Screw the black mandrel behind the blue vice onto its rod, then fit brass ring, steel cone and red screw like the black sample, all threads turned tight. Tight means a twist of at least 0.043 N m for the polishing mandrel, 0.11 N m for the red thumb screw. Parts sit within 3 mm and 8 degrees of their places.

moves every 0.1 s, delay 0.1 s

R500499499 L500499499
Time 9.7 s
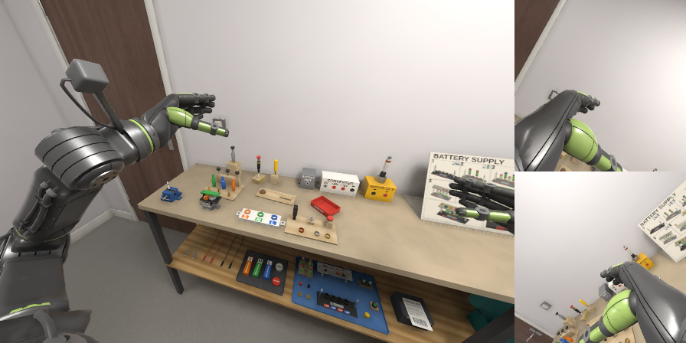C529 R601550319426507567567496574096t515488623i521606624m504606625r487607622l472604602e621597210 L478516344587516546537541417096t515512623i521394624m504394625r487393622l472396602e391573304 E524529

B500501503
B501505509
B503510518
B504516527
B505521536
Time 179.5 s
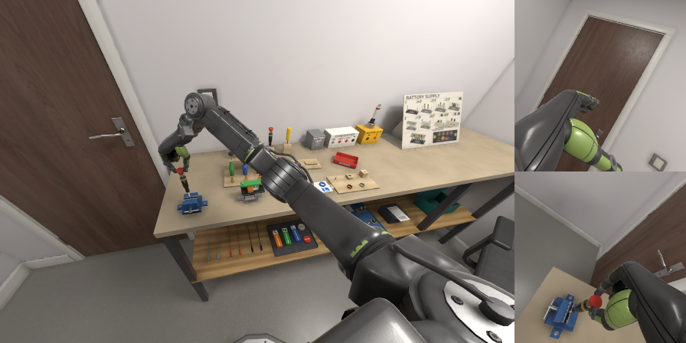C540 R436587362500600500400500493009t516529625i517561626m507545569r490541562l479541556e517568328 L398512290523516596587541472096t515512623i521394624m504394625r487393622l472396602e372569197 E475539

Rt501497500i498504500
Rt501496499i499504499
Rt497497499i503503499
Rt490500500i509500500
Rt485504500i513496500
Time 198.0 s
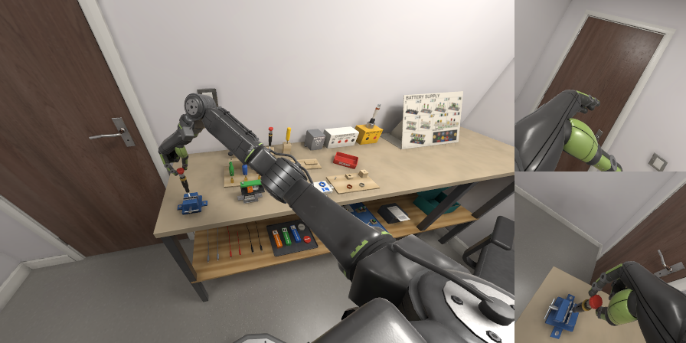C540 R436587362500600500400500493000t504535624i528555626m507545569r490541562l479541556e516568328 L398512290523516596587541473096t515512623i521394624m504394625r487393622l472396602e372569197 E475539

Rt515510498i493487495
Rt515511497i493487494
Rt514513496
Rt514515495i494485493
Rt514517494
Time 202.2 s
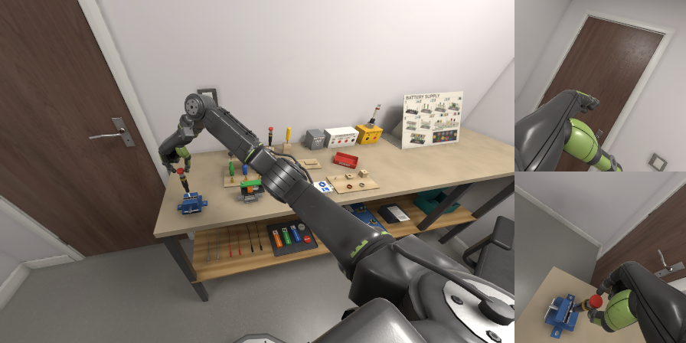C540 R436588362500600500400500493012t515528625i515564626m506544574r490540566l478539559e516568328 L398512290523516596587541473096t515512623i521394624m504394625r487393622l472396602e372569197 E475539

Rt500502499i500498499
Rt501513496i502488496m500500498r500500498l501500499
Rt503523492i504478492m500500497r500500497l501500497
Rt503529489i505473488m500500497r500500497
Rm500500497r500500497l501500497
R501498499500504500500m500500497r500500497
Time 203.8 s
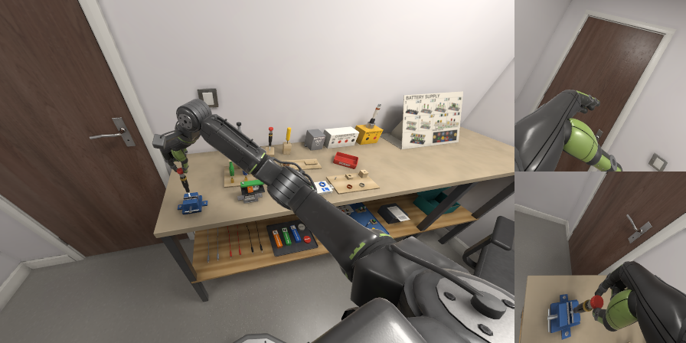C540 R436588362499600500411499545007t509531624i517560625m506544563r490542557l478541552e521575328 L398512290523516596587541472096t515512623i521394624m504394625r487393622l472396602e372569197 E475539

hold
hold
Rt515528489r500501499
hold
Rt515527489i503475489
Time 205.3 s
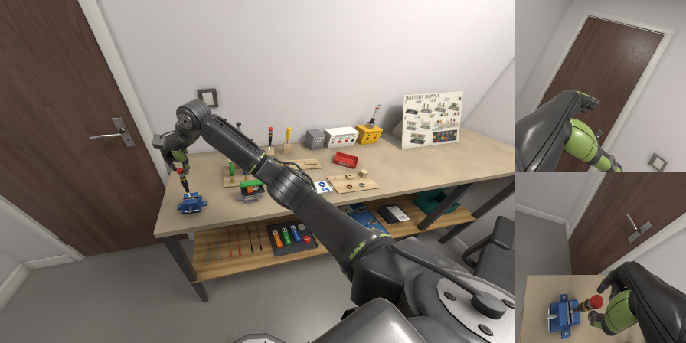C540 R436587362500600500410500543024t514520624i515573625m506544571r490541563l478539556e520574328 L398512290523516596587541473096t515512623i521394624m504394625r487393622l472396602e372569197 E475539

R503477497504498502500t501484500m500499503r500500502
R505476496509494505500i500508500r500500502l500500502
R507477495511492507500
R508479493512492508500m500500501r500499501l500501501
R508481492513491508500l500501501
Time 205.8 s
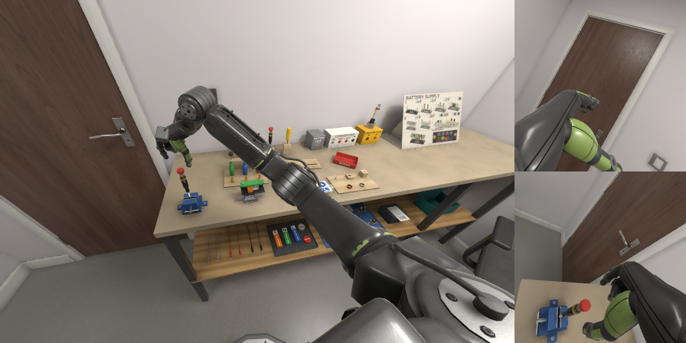C540 R437575361489598515406485532047t515504624i515589625m506543574r490541566l479538559e525574330 L398512290523516596587541472096t515512623i521394624m504394625r487393622l472396602e372569197 E475539

R509482491513491508500
R511485490513491508500
R513486489513491508500
R515488488512491508500
R516490487512491508500
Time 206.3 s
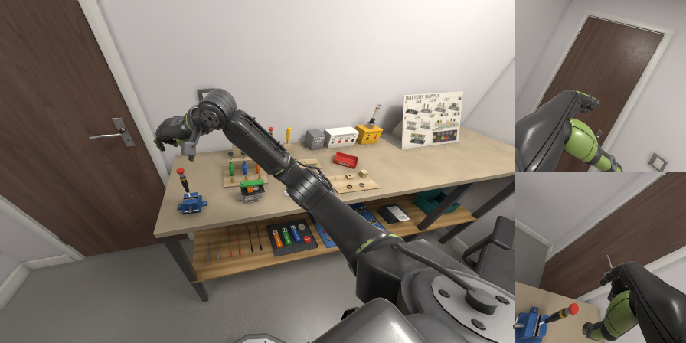C540 R442567356470589536407465509047t515504624i515589625m506543574r490540566l478539559e536580331 L398512290523516596587541472096t515512623i521394624m504394625r487393622l472396602e371569197 E475539

R517492485513492508500
R518494483513492508500
R519496483512491508500
R519497483511492507500
R517498485509494506500
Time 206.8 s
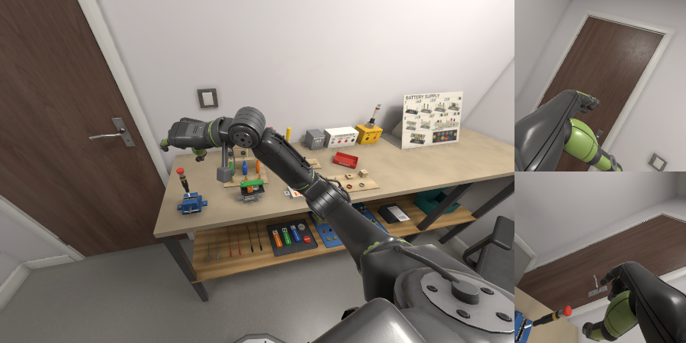C540 R451563348452572549413452485047t515504624i515589625m506543574r490540566l478539559e550589328 L398512290523516596587541472096t515512623i521394624m504394625r487393622l472396602e371569197 E475539

R513500488507495504500
R508500493504497502500
R504499498
hold
hold
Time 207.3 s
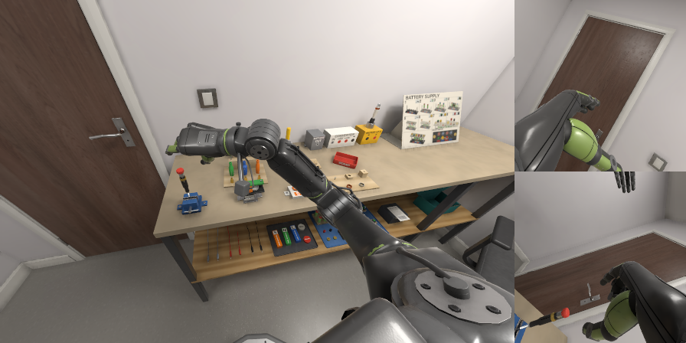C540 R454563345446567552416450477047t515504624i515589625m506543574r490540566l478539559e555592326 L398512290523516596587541472096t515512623i521394624m504394625r487393622l472396602e371569198 E475539

hold
hold
hold
hold
hold
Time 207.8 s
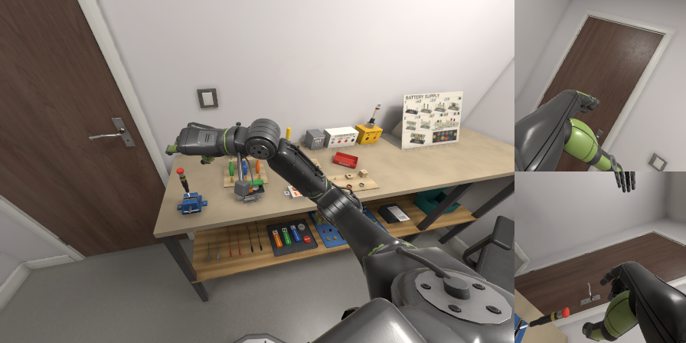C540 R454563345447567551416450477047t515504624i515589625m506543574r490540566l478539559e555592326 L398512290523516596587541473096t515512623i521394624m504394625r487393622l472396602e371569198 E475539

hold
hold
hold
hold
hold
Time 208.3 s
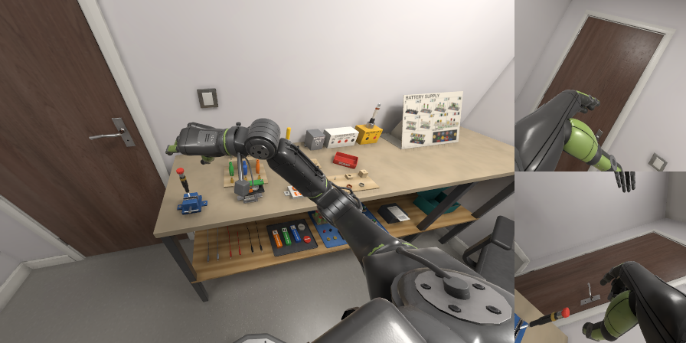C540 R454563345447567551416450477047t515504624i515589625m506543574r490540566l478539559e555592326 L398512290523516596587541473096t515512623i521394624m504394625r487393622l472396602e371569197 E475539

done
